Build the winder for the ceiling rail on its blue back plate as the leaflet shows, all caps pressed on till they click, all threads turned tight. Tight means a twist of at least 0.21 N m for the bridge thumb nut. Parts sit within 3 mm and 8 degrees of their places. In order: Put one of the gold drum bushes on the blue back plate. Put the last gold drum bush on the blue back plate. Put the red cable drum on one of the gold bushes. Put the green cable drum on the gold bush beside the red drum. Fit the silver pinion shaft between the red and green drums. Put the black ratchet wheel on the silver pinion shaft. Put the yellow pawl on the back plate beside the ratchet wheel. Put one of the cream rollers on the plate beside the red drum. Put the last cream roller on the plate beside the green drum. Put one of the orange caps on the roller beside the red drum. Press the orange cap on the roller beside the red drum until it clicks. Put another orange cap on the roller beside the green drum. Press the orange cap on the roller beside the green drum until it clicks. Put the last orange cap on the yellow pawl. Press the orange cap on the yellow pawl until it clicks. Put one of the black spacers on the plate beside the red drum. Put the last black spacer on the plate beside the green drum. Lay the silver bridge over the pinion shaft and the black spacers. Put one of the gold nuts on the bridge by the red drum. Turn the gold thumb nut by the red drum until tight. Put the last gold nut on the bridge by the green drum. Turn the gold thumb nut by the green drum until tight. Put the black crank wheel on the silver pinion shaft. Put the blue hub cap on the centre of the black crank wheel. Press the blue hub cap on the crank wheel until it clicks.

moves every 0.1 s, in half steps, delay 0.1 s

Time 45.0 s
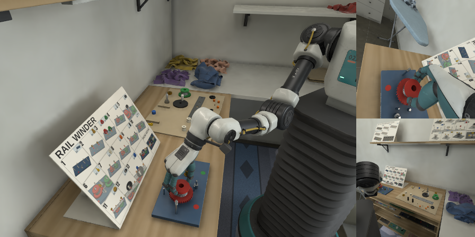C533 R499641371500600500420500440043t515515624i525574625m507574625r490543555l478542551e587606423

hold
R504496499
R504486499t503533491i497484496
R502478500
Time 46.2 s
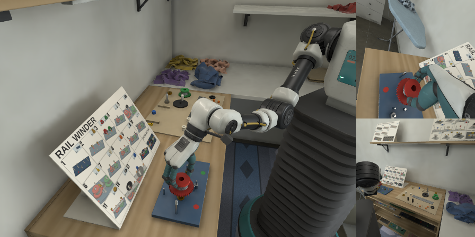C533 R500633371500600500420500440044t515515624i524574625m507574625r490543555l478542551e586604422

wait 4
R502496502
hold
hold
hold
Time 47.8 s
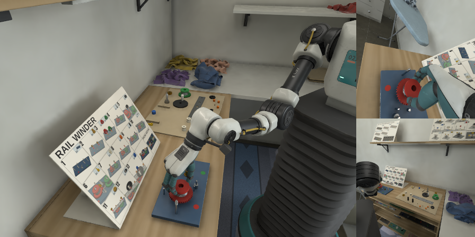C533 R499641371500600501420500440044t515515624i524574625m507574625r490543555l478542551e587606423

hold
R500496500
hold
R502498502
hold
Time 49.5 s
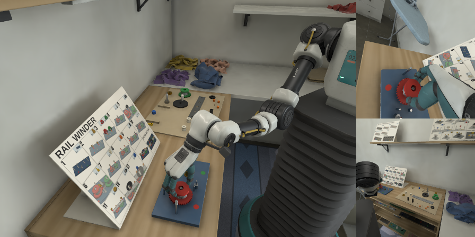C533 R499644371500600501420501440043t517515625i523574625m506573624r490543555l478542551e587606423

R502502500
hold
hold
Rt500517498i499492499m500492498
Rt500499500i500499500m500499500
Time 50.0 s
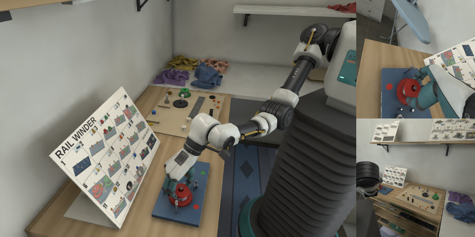C533 R499646371500600501420500440044t516515625i523574625m506574625r490543555l478542551e587607423

Rt500498500i500502500m500502500
Rt500497500i500504500m500504500
Rt500492499i500511500m500511500r500499502l500499501
Rt499493499m500510500r500496504l501498505
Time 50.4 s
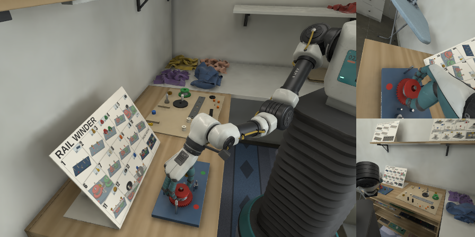C533 R499646371500600501420500440051t516511625i523577625m506577625r490543556l478542551e587607423

Rt499497500i500506500m500506500r500499505l500499503
Rt499501500i500501500r500499503l501498503
Rr500501504l501498503
Rt500502500
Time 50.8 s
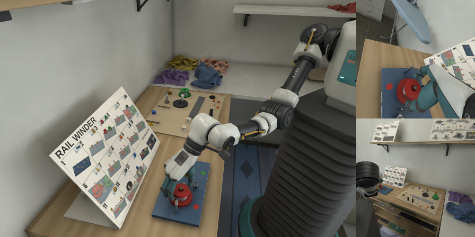C533 R499646371500600501420500440064t515507624i524585626m506585625r490541561l478539555e587607423

R504488499r500501503
R504476499r500500502l500500502
R502462500
R502448500498500500500r500499501
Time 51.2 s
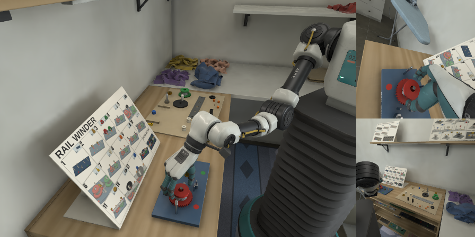C533 R499643371500600501420500440062t515508624i524585626m506585625r490541564l479538558e587606423

R502448500t500498500i500502500m500502500r500499501l500501501
R504458499
R504474499
R502486500
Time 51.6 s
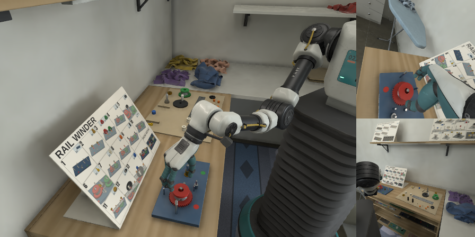C533 R499634371499600500420500440065t515507624i524587626m506587625r490540566l478539560e586605422

hold
hold
hold
R504496520500508500500
R506496544500518500500
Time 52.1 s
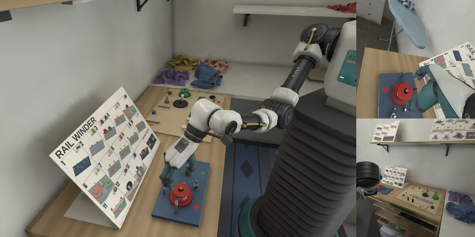C533 R499634371500600500420500440066t515506624i524587626m506587625r490540566l478539560e587605422

R507498570500528500500
R508498588500534500500
R508498598500538500500
R508496600500540500500
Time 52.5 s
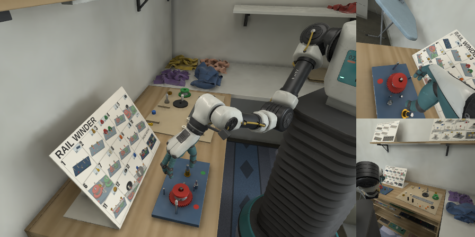C533 R500634387500600500409500459066t515506624i524587626m506587625r490540566l478539560e590613430

R508496600500540500500
R508498600502540500500
R508498600502540500500
R509496602502540500500
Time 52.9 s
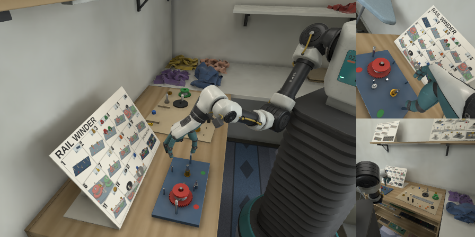C533 R501634408500600500401500487066t515506624i524587626m506587625r490540566l478539560e593620440

R508496600500538500500
R508496600500538500500
R508498600502540498500
R508498600502540498500
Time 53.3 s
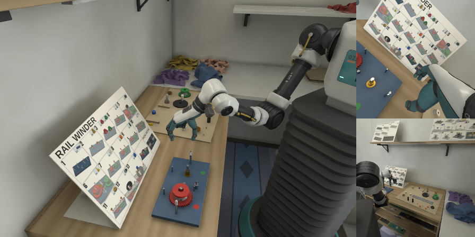C533 R502634427499600499401499511066t515506624i524587626m506587625r490540566l478539560e593623450

R508496600500540500500
R508496600500540500500
R508496600502540500500
R508496600502540500500
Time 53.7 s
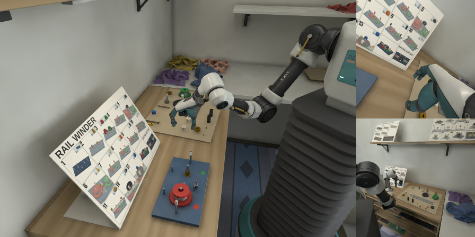C533 R504634451500600499410500543066t515506624i524587626m506587625r490540566l478539560e591624470

R508496600500538500500
R508496600500538500500
R508496600502540500500
R510496598502540500500
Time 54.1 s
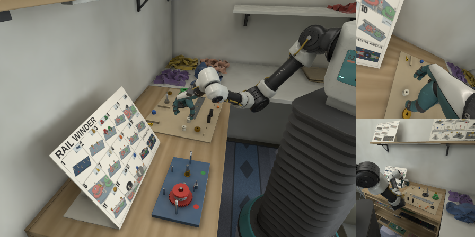C533 R505634470500600499423500564066t515506624i524587626m506587625r490540566l478539560e589622485

R508496600500540500500
R508496600500540500500
R508496600500540500500
R508496600502540500500
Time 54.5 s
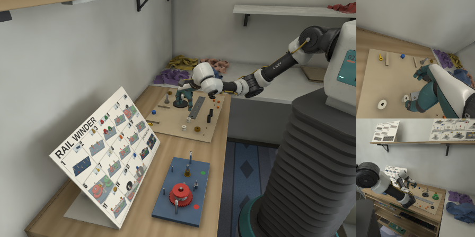C533 R506634491500600500445500584066t515506624i524587626m506587625r490540566l478539560e588613505

R508496600502540500500
R508496600500538500500
R508494600500540500500
R508494600500540500500
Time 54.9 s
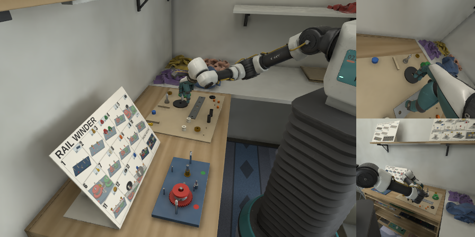C533 R508634516500600500474500597066t515506624i524587626m506587625r490540566l478539560e588591528

R508496600500540500500
R508494600500540500500
R508494600500540498500
R508494600500540500500
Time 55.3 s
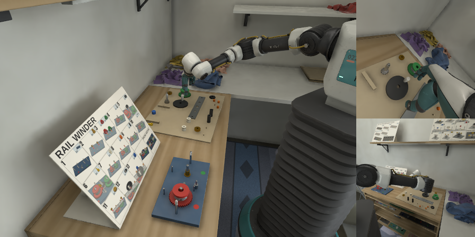C533 R509634534500600500500500600066t515506624i524587626m506587625r490540566l478539560e586575535

R508496600500540500500
R508496598502538500500
R511516579500532500500
R511532557502524500500
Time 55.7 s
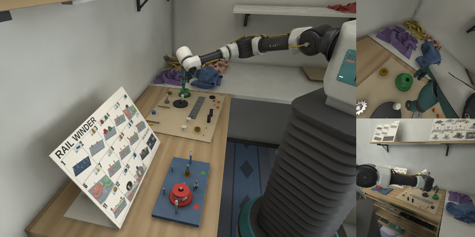C533 R509634558500600499532501595066t515506624i524587626m506587625r490540566l478539560e583580530

R510542531
R507542507502504500500
R504526497502500500500
hold
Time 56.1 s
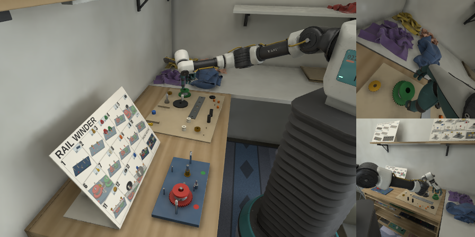C533 R510643564500600499540501592066t515506624i524587626m506587625r490540566l478539560e581589523

hold
hold
R506496497
hold
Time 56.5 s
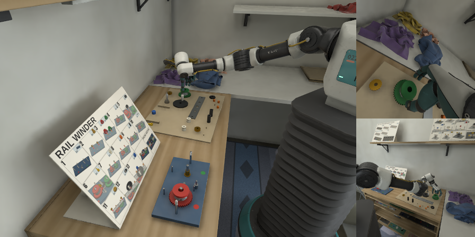C533 R510643564500600500539500592066t515506624i524587626m506587625r490540566l478539560e581589523

R502500500t500504500i500499500m500498500
R498510500t500513500i500495500m500494500r500500499l501500498
R498518498t500506500i500498500m500498500r499500500l501500500
R500520498t500498500i500499500r500500501
